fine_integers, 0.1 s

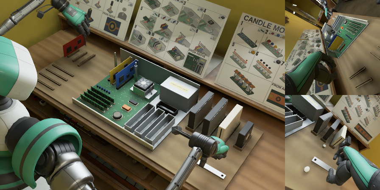R 460 -507 59, 0 -1 -100, 100 0 0, 18, tips 17 24 107, 17 70 107, 6 44 74, -10 40 66, -21 39 59. L 639 266 179, 35 -4 -94, 1 100 -4, 16, tips 15 -31 124, 23 -62 125, 6 -62 126, -10 -40 66, -22 -39 60. Base. Camera -251 -771 1026, 58 45 -68, 61 -79 0
46008,-50677,5935,22158,22186,-64,1833,1658,2354,10673,1704,7004,10739,613,4369,7409,-989,4030,6600,-2094,3925,5945,63926,26615,17861,-9,27821,-529,1566,1481,-3136,12405,2332,-6184,12538,650,-6219,12558,-981,-3982,6588,-2158,-3878,5956,0,0,0

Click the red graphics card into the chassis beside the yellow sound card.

46000,-50685,5931,22158,22186,-69,1813,1661,2330,10682,1671,6979,10752,637,4371,7361,-993,4031,6604,-2062,3927,5955,64350,32205,16813,57,27887,-194,1578,1495,-3172,12407,2330,-6191,12537,674,-6191,12557,-983,-3986,6605,-2102,-3923,5944,-1,2,3
